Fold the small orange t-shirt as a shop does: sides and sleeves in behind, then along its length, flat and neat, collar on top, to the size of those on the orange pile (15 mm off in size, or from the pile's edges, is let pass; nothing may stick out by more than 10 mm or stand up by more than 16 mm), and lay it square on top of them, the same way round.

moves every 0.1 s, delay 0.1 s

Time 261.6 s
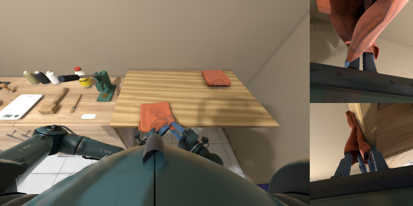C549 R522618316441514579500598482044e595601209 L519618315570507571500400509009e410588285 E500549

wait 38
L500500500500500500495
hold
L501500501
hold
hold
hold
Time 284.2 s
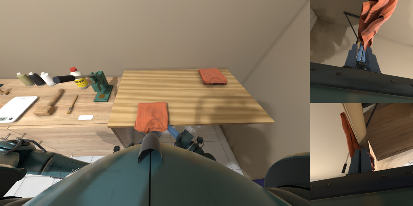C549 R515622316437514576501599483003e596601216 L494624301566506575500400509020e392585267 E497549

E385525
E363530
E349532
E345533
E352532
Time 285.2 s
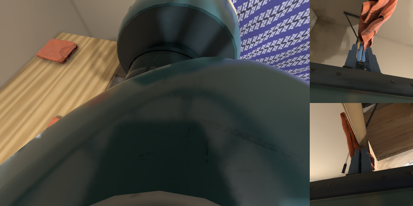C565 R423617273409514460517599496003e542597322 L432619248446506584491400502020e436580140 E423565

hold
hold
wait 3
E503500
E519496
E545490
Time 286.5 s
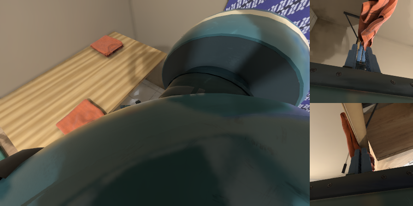C560 R448619302401514505513599489003e577598293 L445621276490506599493400506020e401581178 E449560

E651467
E638470
E616475
E586481
E552489
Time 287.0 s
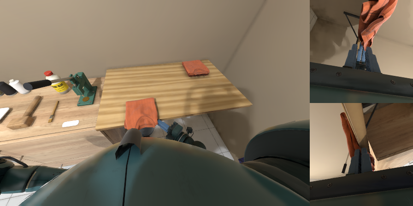C550 R509622317431514571502599483003e597601223 L489624301560506579499400509020e390584259 E493550

hold
hold
hold
hold
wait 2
L500500500500500500506
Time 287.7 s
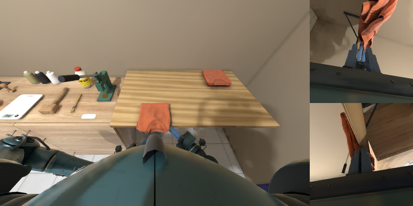C549 R520622315441514579500599483003e595601210 L498624301570506571500400509020e394585273 E500549

L499499500499500500520
hold
L498498500498500500525
L497498500
L497498500498500500523
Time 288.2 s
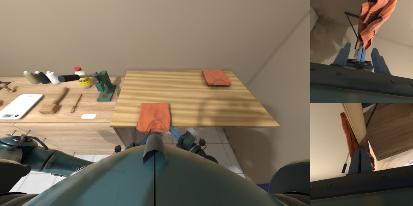C549 R520622315441514579500599483003e595601210 L497624301570508571500401511053e393584273 E500549

L496498500497500500500
L495498500497500500515
L495499500497500500500
L495500501496500500503
L492500508495500500500
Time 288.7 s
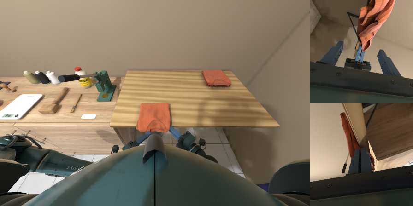C549 R520622315441514579500599483003e595601210 L495623301570512570500401516083e391582272 E500549

L490500517495500500500
L489500524496500500500e493484506
L489500527497500500500e494485507
L491500524498500500500e496488506
L493500520499500500503
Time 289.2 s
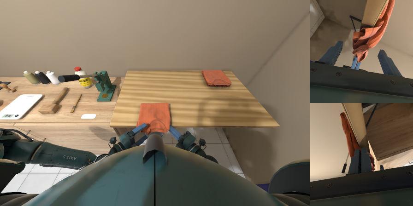C549 R520622315441514579500599483003e595601210 L490623312570517569500403524083e387575274 E500549

L495500517
L496500515
L497500512
L498500508500500500493
L499498502501500500500
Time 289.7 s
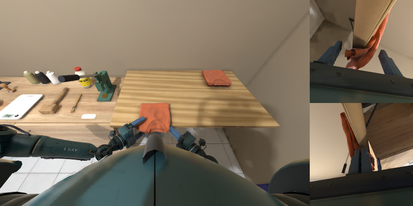C549 R520622315441514580500599483003e595601210 L488623320570517569500403524086e386572276 E500549

L500496498502500500490
L500496495503500500500
L500496494503500500493
L500496493503500500500
L500496493503500500494
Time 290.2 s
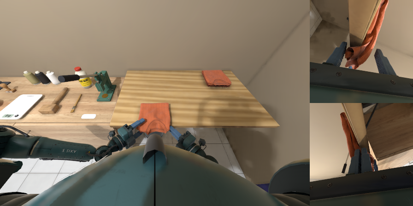C549 R520622315441514579500599483003e595601210 L487621318570514570500402520066e386572275 E500549

L500496495504500500500
L500496497504500500492
L500496498504500500500
L500496499504500500495
L500496499505500500500
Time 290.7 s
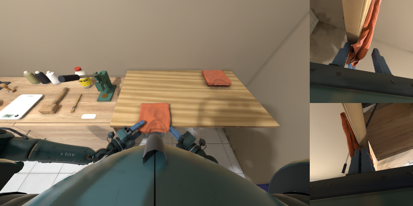C549 R520622315441514579500599483003e595601210 L487619316570509570500401513047e385572274 E500549

L500497499504500500500
L501498499503500500500
hold
L500499500
L499499500500500500497
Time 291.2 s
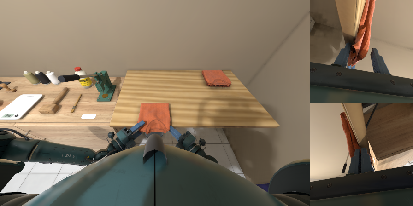C549 R520622315441514579500599483003e595601210 L488617316570505571500400507046e386573274 E500549

hold
hold
hold
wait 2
L500501500500500500497
L500502500
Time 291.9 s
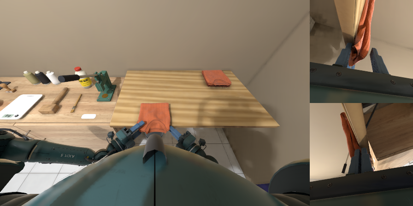C549 R520622315441514579500599483003e595601210 L487617316570505571500400507043e385573274 E500549

L500503500500500500492
L500504500500500500482
L500505500
L501505499500500500490
L500506499500500500490
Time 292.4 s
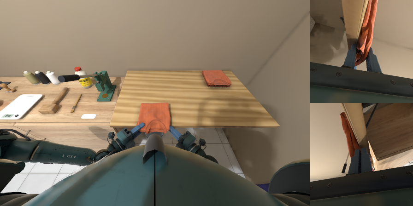C549 R520622315441514579500599483003e595601210 L487619316570505571500400507018e386574274 E500549

L500506500500500500493
L500505500
L500504500
L500504500
hold
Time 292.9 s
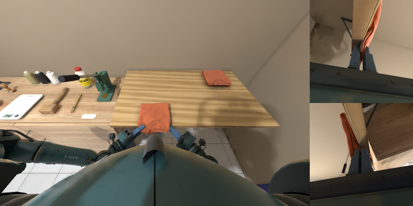C549 R520622315441514580500599483003e595601210 L487622316570505571500400507008e387575274 E500549

hold
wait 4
R500500500500500500510
R500501500500500500512 L500501500
L500500500
R501501500500500500508
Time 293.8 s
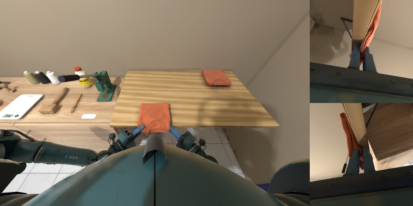C549 R520622315441514579500599483015e595601210 L487621315570504571500400506008e387576274 E500549

R503502499 L500500500
R505503498499501500509
R506503498498501500500
R505503499498501500511
R503502500499501500500
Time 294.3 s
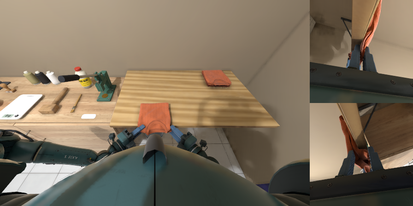C549 R522624314442515580500598482032e596600210 L487621315570505571500400507008e387575274 E500549

R501500500499502499515
R500499501498502499500
R500499502497501500516
R500499503498501500500
R500499503498501500509 L500500500
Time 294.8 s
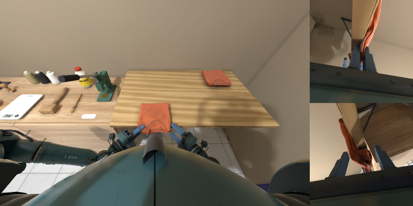C549 R523624315444518581500598478065e592601207 L487621315570505571500400507008e387575274 E500549

R500499503498501500500
R500498504499501500503
R496497507500501499500
R492497510500501499500
R489497511
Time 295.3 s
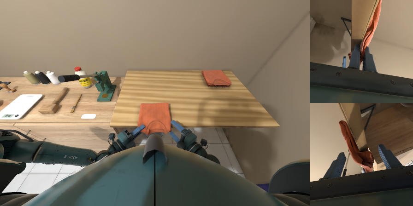C549 R522623317445520581500597476077e586603206 L487621315570505571500400507008e387575274 E500549

R489498510500501500500
R489498506500502500500
R490498501
R492499499501501499500
R494499499502501500493
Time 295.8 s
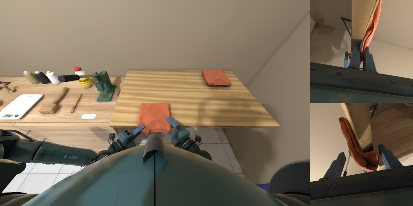C549 R516622321447520583500597476077e575608206 L487621315570505571500400507008e387575274 E500549

R497498497503501500500
R498497494504500500489
R499497493504500500500
R500497493505500500492
R500496495505500500500
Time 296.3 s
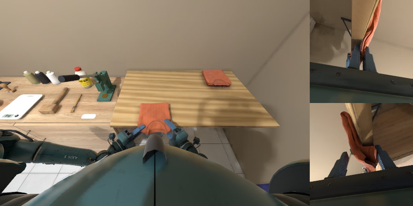C549 R515620319448516584500598482063e575607204 L487621315570505571500400507008e387575274 E500549

R500495497504500500493
R500495499504500500500
R500495499504500500497
R500496499
R500498499502500500500
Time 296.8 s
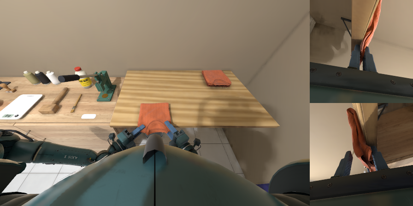C549 R515618317448509585500599490044e579606204 L487621315570505571500400507008e387575274 E500549

R500499500
hold
hold
R500501500500500500497
R500502500500500500489
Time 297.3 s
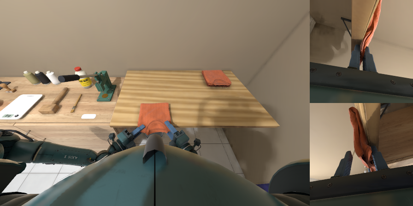C549 R515617317449507585500600492044e580606205 L487621315570505571500400507008e387575274 E500549

R500503500
R500503500500500500489
R500504499
R500505499500500500490
R499505499500500500490
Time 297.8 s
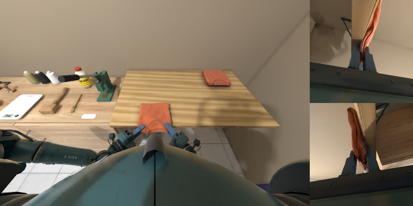C549 R515619317449507585500600492018e580606205 L487621315570505571500400507008e387575274 E500549

R499505500500500500493
R500505500
R500504500
R500503500
R500502500
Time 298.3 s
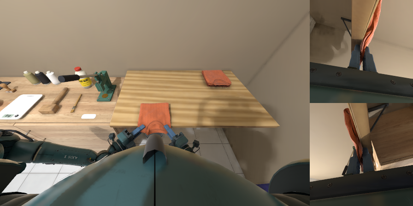C549 R514621317449507586500600492009e581606206 L487621315570505571500400507008e387575274 E500549

R500502500
hold
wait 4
R500501500499499500500
hold
hold
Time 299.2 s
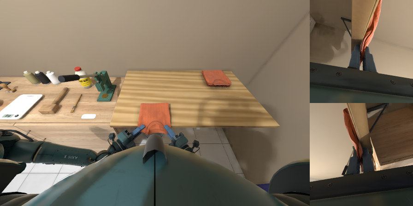C549 R514622317448507585500600492009e582606207 L487621315570505571500400507008e387575274 E500549

R499498500498500500500 L500498501498500500500
R500494500496500500500 L500494501496500500500
R500490502494500500500e486501491 L500489502493500500500e494489502
R500486503492500500500e482502492 L499486503491500500500e493485502
R500483504491501500500e478502493 L500483503491500500500e492484501
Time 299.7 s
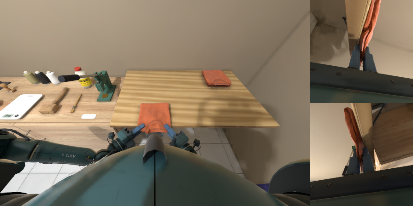C549 R514619317448511585500599487009e579606204 L487619316570509570500401513008e385573274 E500549

R500480505490500500500e475504497 L500479504490500499500
R500478506490500500500e477506504 L500477506489500499500
R500476507490500500500e482508512 L500476507490500500500
R500477508490500500500e485510518 L500477507491500500500
R500478509491500500500e489511523 L500478508492500500500
